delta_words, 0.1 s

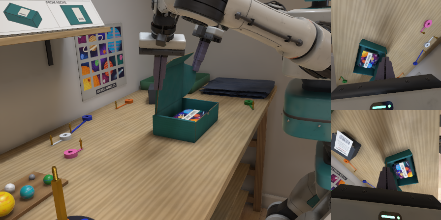R 110 221 1219, -36 93 -11, 49 9 -87, 2. L -31 221 946, -12 93 36, -99 -9 -11, 2. Base. Camera 1216, -1 31 95, 100 4 0

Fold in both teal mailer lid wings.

R right 6 down 1 near 14 tipnear 1 cw 14 tipleft 2 close 2 L right 15 down 1 away 2 tipaway 2 ccw 15 close 2 B500500500
